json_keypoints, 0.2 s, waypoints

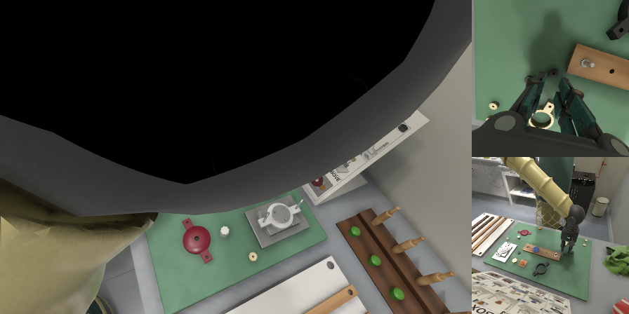R 766 41 876, 1 0 -100, -37 -93 0, 26. Base. Camera 498 -362 1361, 49 35 -80, 70 -71 12
{"arm": {"points": [765.6, 41.6, 996.3, 774.7, 62.5, 876.3, 758.0, 20.0, 876.3]}, "base": [0.0, 0.0, 0.000]}

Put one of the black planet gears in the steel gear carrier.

{"arm": {"points": [766.5, 40.1, 996.3, 775.6, 61.1, 876.3, 758.9, 18.5, 876.3]}, "base": [0.1, 0.0, 0.000]}
